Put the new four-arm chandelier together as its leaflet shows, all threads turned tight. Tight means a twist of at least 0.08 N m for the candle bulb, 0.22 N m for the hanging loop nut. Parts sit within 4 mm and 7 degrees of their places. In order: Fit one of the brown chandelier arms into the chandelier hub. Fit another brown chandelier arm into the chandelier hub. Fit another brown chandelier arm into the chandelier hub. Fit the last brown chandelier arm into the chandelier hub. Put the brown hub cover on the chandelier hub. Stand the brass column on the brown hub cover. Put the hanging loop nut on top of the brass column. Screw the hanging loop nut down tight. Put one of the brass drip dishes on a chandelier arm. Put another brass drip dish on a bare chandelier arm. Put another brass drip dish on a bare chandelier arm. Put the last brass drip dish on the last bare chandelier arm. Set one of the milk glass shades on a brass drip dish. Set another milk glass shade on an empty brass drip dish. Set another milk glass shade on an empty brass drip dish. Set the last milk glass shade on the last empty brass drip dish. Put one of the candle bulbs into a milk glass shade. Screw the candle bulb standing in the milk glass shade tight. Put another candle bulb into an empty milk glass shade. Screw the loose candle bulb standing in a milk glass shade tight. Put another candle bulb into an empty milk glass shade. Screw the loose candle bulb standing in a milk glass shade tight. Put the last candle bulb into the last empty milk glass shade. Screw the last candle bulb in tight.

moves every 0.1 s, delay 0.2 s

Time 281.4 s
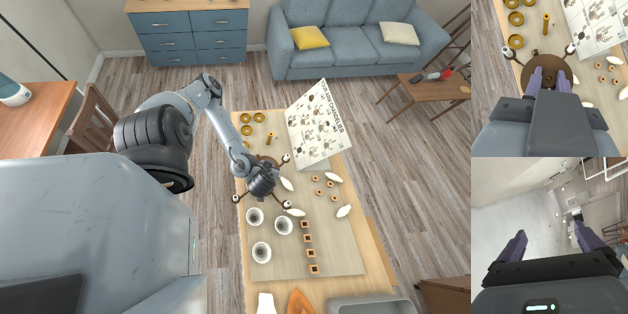C564 R621558146598482503517595525094e513510117 L540669328525574562593500462031e480608369 E585563

hold
L501501500
hold
hold
hold
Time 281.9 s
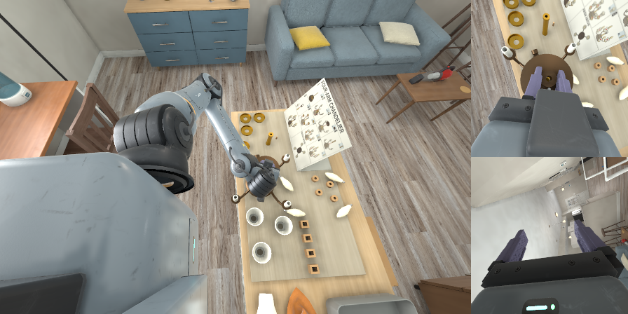C564 R621558146598482503516595525094e513510117 L540669328525575562593500462031e480608368 E585563

L500500499
L500502499
L500505500
L499506500501500500500
L499505500
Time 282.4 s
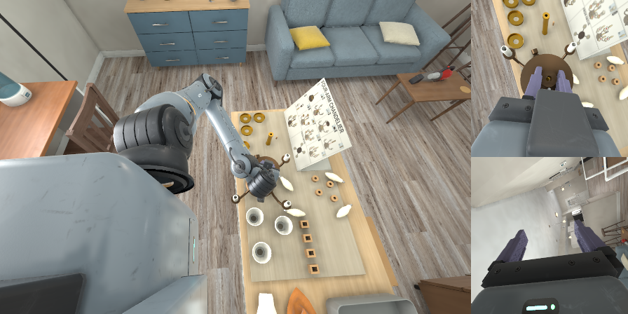C564 R621558146598482503516595525094e513510117 L540670328525575562593500462031e481608368 E585563

L500505500
L500506500
L500506500
L500505500
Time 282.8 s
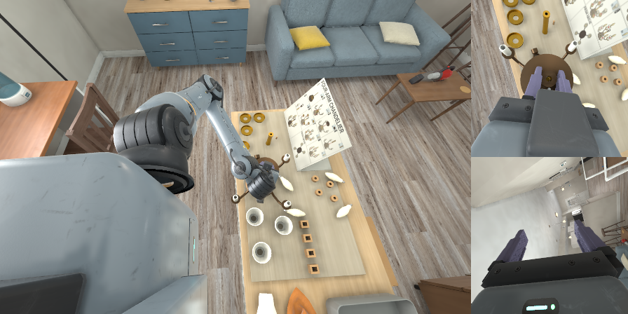C564 R621558146598482503516595526094e513510117 L540673328525574562593500462031e481609368 E585563

L500504500
L500503500
hold
hold
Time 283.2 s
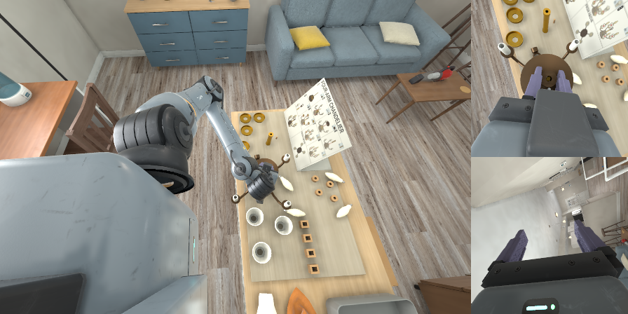C564 R621558146598482503516595525094e513510117 L540675328525574562593500462031e481610367 E585563

L500513500
L500526500
L500531499
L500532500
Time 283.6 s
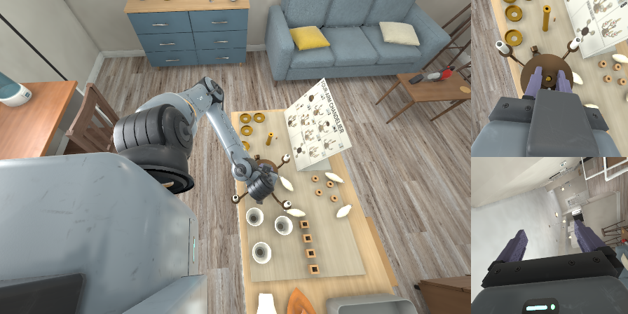C564 R621558146598482503516595526094e513510117 L540679328525574563593500463031e481611367 E585563

L500532500
L500531499
L500530499
L500529500
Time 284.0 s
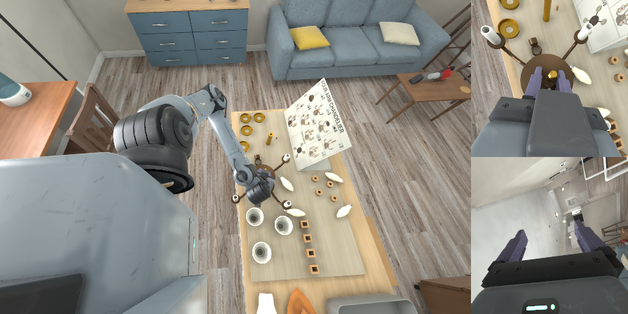C564 R621558146598482503516595526094e513510117 L540693328525574563593500463031e483615364 E585563

L500523500
L500516500
L500508500
hold
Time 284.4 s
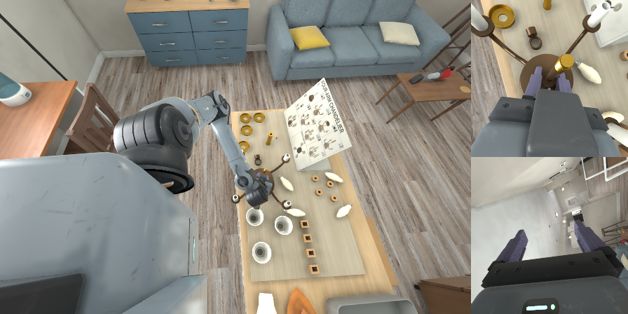C564 R621558146598482503516595525094e513510117 L540705328525574563593500462031e486619360 E585563

hold
L500501500500500500531
hold
hold
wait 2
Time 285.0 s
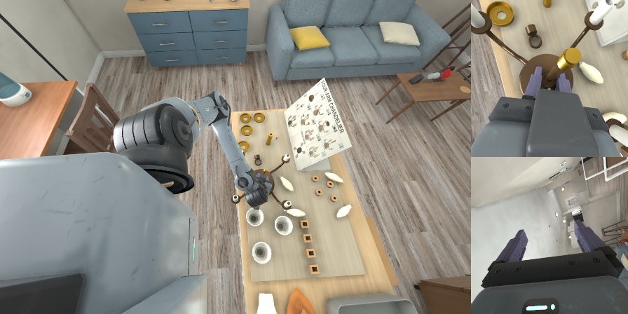C564 R621558146598482503516595526094e513510117 L540706328525574562593500462031e486619360 E585563

hold
hold
hold
L500491500
L500475500
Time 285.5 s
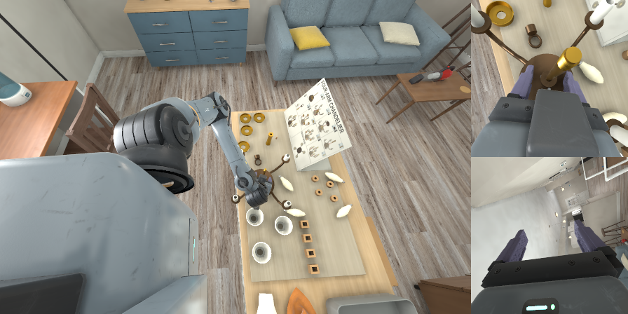C564 R621558146598482503516595526094e513510117 L540706328525574562593500462062e486619360 E585563

L502460507500502499500
L506451519499505499500
L509456528500510499500
L510470531500516497500
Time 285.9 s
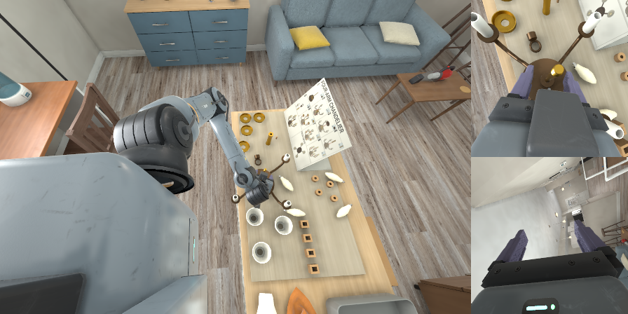C564 R621558146598482503516595525094e513510117 L540696328526574562592499461062e484615364 E585563

L512480530500519496500
L510487523500516497500
L506494513500510498500e509469509
L502498508501507499500e509478504
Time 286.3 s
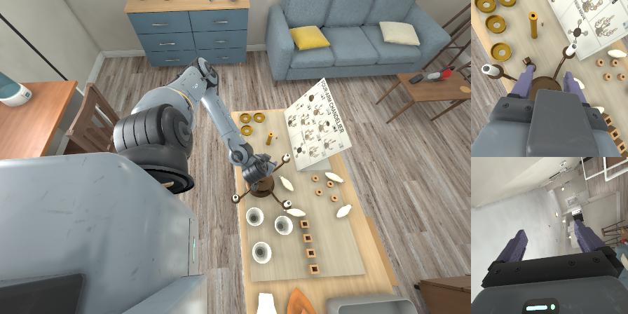C564 R621558146598482503516595525094e513510117 L545682341542573554582496442062e477595375 E585563

L502498510501506499500e504485503
L502498510501506499500e499490502
L502498508501506499500
L504497508500506498500
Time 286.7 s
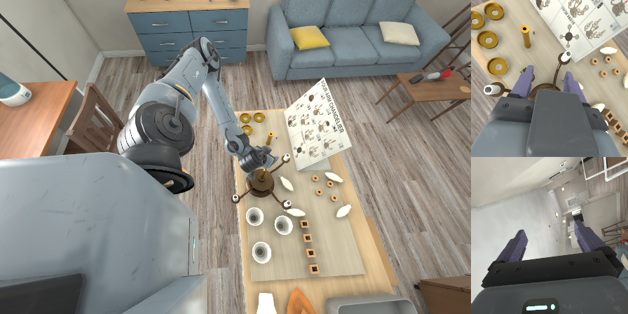C564 R621558146598482503517595525094e513510117 L547680346550572549573495432062e480585378 E585563

L504497508500506498500
L503497508501506498500
L504497510501509498500
L508498521503517495500
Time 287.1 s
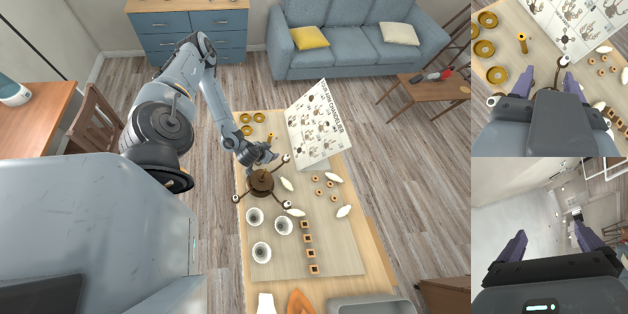C564 R621558146598482503516595526094e513510117 L548679350556570544567494426062e477582379 E585563

L512499533505525492500
L513502539506528490500
L513507540507527489500
L513514540507523489500
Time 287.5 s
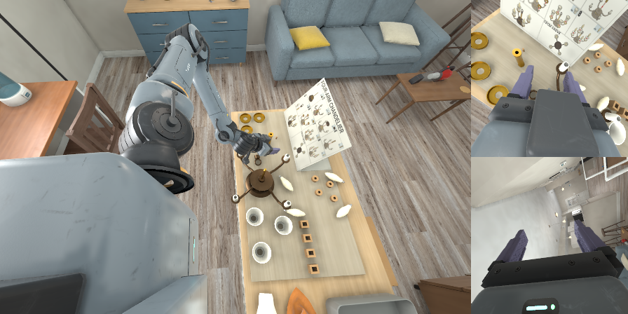C564 R621558146598482503516595525094e513510117 L552678359570564532546493411062e470576380 E585563

L512519540506519491500
L510521537504512494500
L508522532502505497500
L506523523e520522494
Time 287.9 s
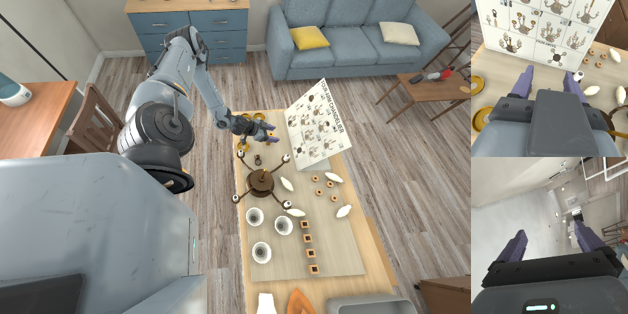C564 R621558146598482503516595525094e513510117 L558683377586550509512498401062e472579379 E585563

L504520515
L503511507500500500500
hold
L499501501
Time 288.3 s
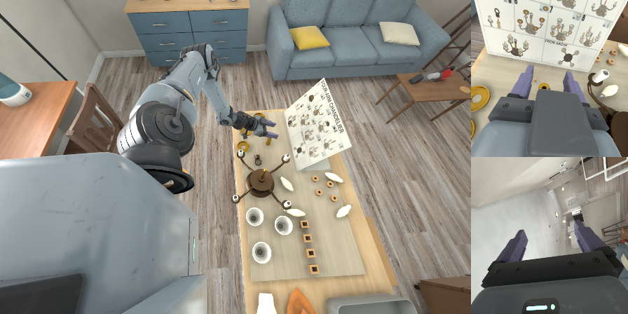C564 R621558146598482503517595525094e513510117 L561693387588547506506500400062e480589377 E585563

hold
L500503500500500500494
L500514500
L500524500
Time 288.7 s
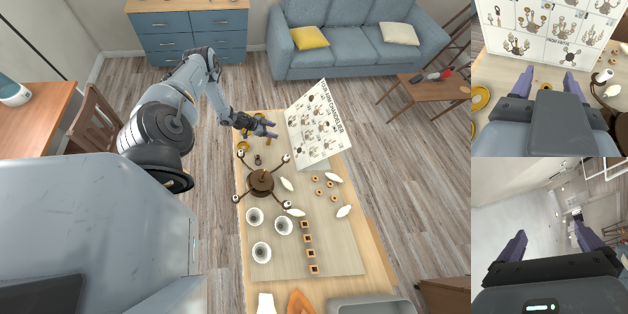C564 R621558146598482503516595525094e513510117 L561694388588547505506500400062e480590376 E585563

L500528499
L500527499501499500500
L500522500
L499517500
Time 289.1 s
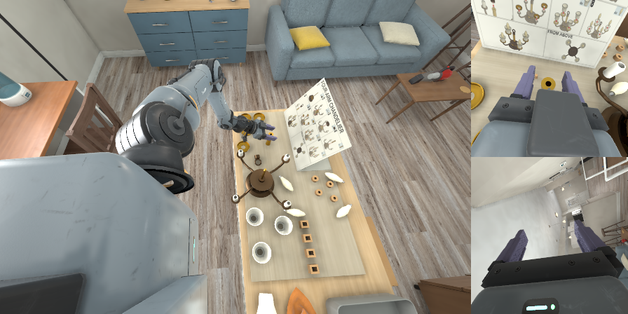C564 R621558146598482503516595526094e513510117 L561703388588547505506500400056e484598373 E585563

L499508500
L500502500
hold
hold
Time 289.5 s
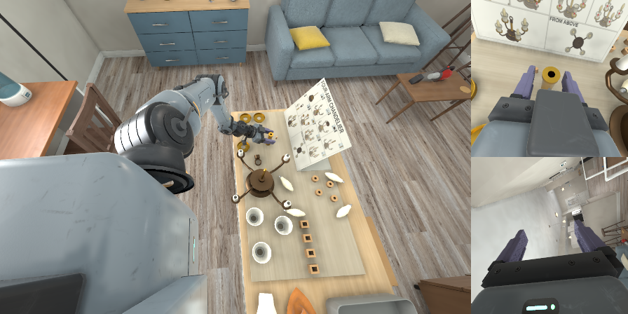C564 R621558146598482503516595525094e513510117 L560710388588547506507500400056e485606369 E585563

L500500500500500500460
L500500500500500500460
L500500500500500500460
hold
L500500500500500500460
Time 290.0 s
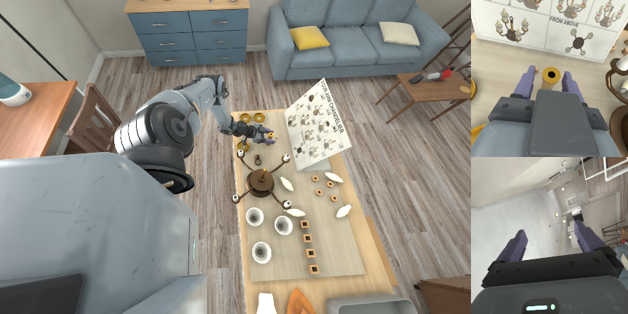C564 R621558146598482503516595526094e513510117 L560710388588547506507500400056e485606369 E585563

L500500500500500500470
L500497500
L500484500
L500469500
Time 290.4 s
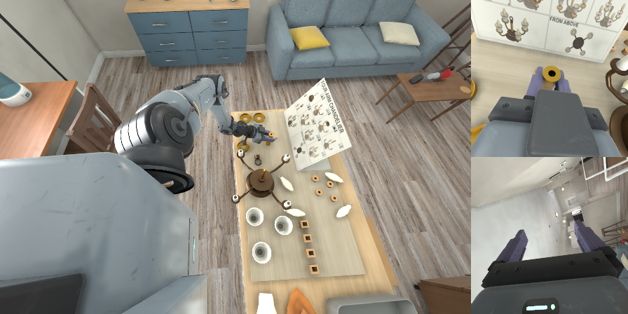C564 R621558146598482503516595526094e513510117 L560710388588547506507500400028e485606369 E585563

L499455498500501500500e488454520
L498448489500504500500e479449519
L494452474499510501500
L490459461499515502500
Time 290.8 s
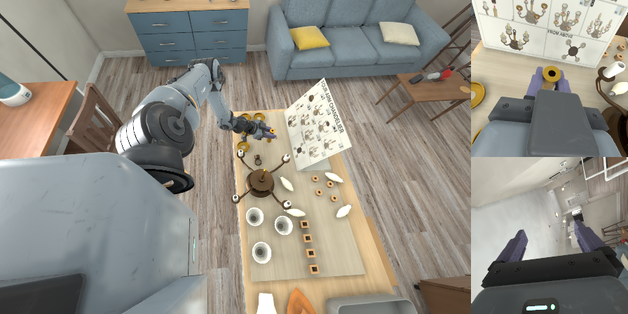C564 R621558146598482503516595525094e513510117 L560698387588547506507501400028e482593375 E585563

L489466453500519501500
L489471450500522500500
L488474450499523500500
L487475451499523500500
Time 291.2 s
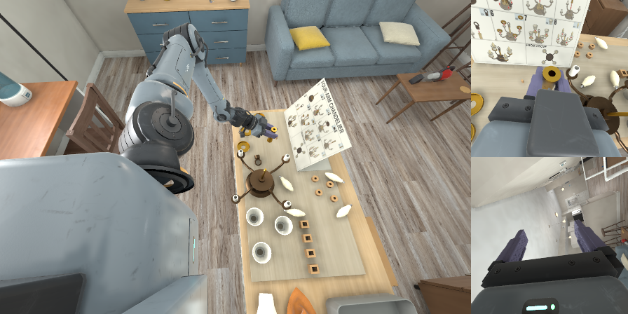C564 R621558146598482503516595526094e514511117 L556680372586549489487501401028e469575380 E585563

L487474450499522499500
L486473450499520499500e480485498
L486475452499516499500e481488497
L488478456499511499500
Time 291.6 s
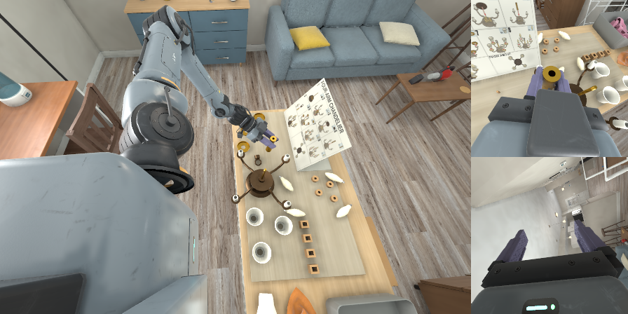C564 R621558146598482503516595526094e514511117 L551668350578548461456500410028e460567380 E585563

L490481460499507499500
L491487466
L493495474500501500500
L495502481
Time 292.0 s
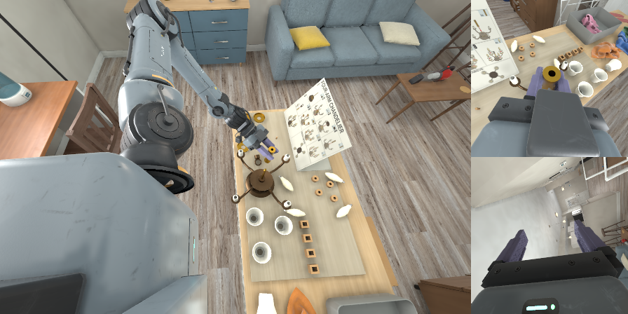C564 R621558146598482503517595525094e513510117 L545658331571547448441500420028e453562378 E585563

L497503490
hold
hold
hold
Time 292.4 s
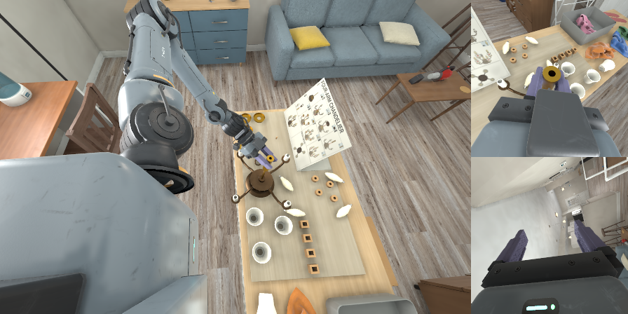C564 R621558146598482503517595525094e513510117 L543657322571547447440500420028e454562378 E585563

hold
L500502500
L500505500501500499500
L500506500501500498500
L500505501
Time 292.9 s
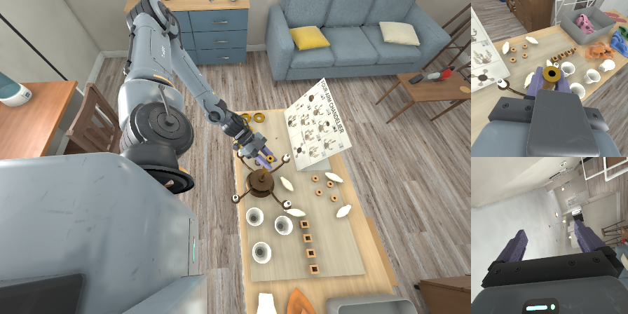C564 R621558146598482503516595526094e513510117 L543658322571547447440500420028e454562379 E585563

L501505501
L500506500
L500506500
L500505500
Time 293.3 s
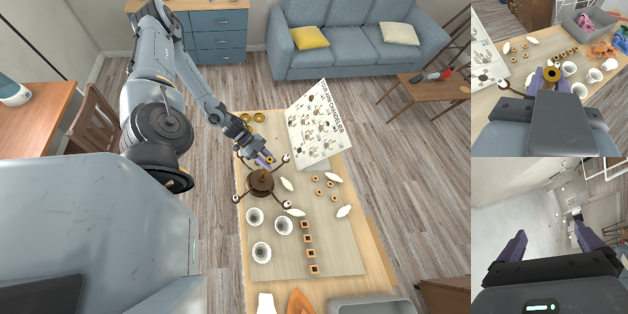C564 R621558146598482503516595526094e513510117 L543660323571546447440502420028e456564379 E585563

L500505500
L500504500
hold
hold
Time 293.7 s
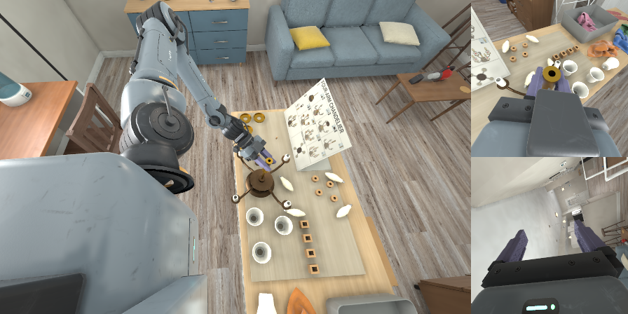C564 R621558146598482503516595526094e513510117 L543663323571546447440502420028e458566379 E585563

hold
hold
L500511500
L500522500
L500527500
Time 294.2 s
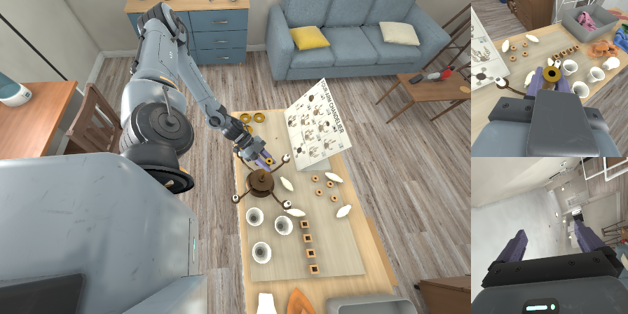C564 R621558146598482503516595526094e513510117 L543664323572546447440502420028e459566379 E585563

L500527500
L500527500
L499527500
L500525500
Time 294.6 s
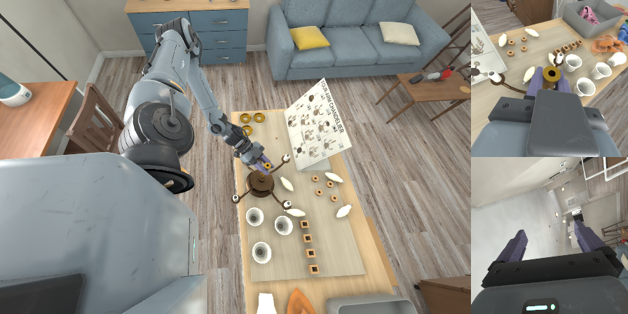C564 R621558146598482503516595526094e513510117 L543675323571546447440502420028e467574380 E585563

L500523500
L500518500
L500513499
hold
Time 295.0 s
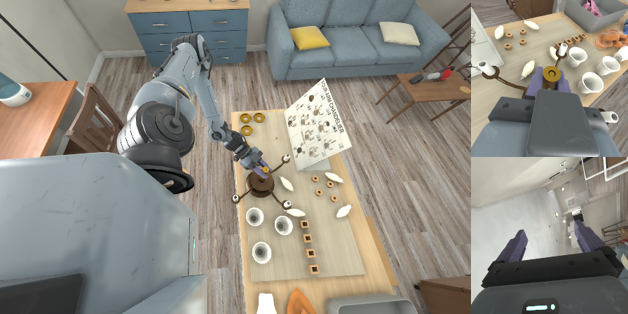C564 R621558146598482503516595526094e513510117 L543686323571546447440502420028e474582379 E585563

L501502499
hold
hold
L500500500
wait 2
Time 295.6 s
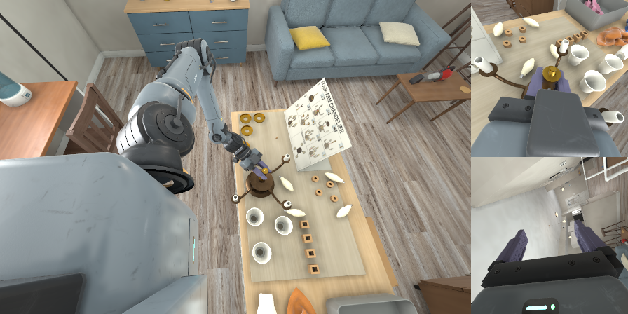C564 R621558146598482503516595526094e513510117 L543688323572546447440502420028e476585378 E585563

hold
L500500499500500500528
hold
hold
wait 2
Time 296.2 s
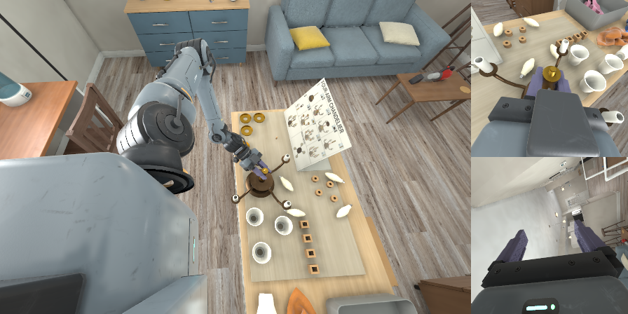C564 R621558146598482503516595526094e513510117 L543688323572546447440502420032e476585378 E585563

hold
L500494501
L501479501
L501466506503500501500
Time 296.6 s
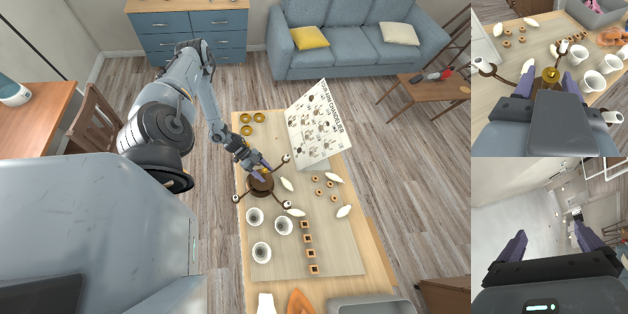C564 R621558146598482503516595525094e513510117 L543688322571546447440502420056e476585378 E585563

L500460516509501503500
L499467524515503506500
L498485529522505508500
L497502529526507510500
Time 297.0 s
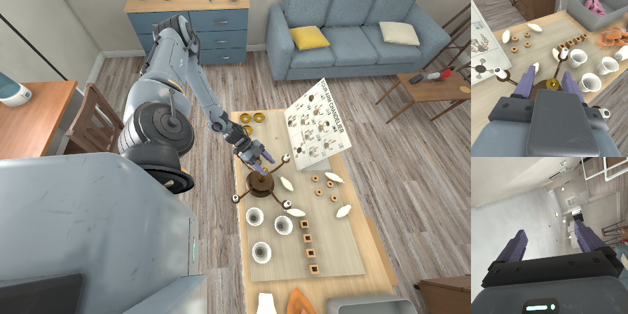C564 R621558146598482503516595525094e513510117 L543674327570553451439507421056e466572380 E585563

L497512527527508513500
L497516524526509514500
L497518521525510514500
L496520519525511516500
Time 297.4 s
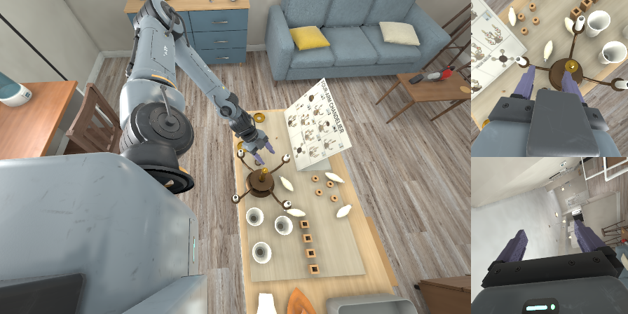C564 R621558146598482503516595526094e513510117 L542675339554578470428525435056e457563379 E585563

L496520518524511517500
L496520517523512518500
L495522516521512519500
L496523516520512520500
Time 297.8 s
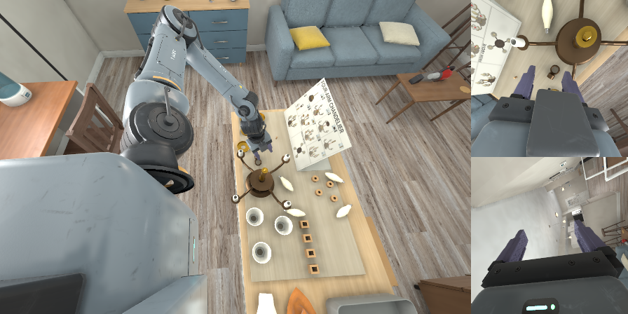C564 R621558146598482503517595526094e513510117 L540683348531595496413526458056e465568380 E585563

L497525517518511520500
L497528517514510518500e547526488
L497533516510507513500
L499533515506503507500
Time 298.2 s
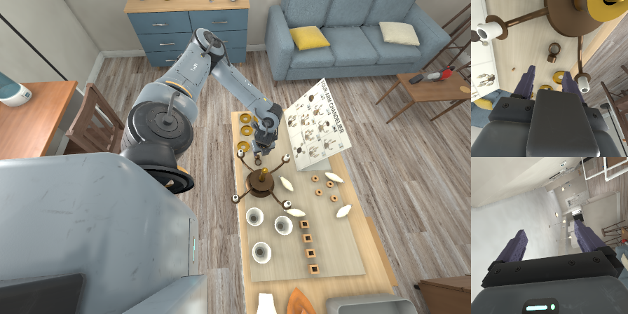C564 R621558146598482503517595526094e513510117 L538693356504598520402508480056e484580378 E585563

L498531510502501503500
L499523506
L500511502
L500503500
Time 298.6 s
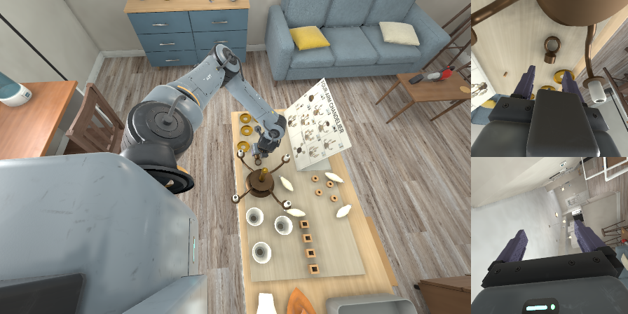C564 R621558146598482503516595526094e513510117 L538707361496596527401500486056e495589374 E585563

L500500500
hold
L500504501500500500492
L500516502
L499526504
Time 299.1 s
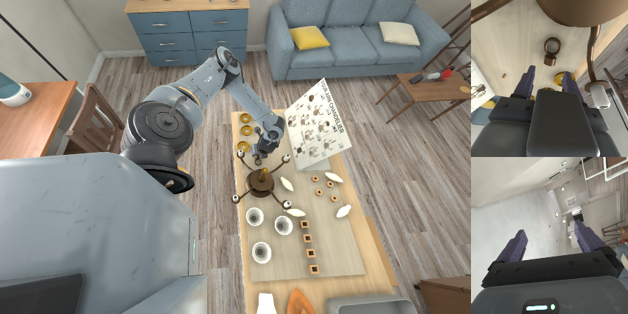C564 R621558146598482503516595526094e513510117 L538708362496596527401500486056e495590373 E585563

L499529504
L499526504
L499521503
L500514503
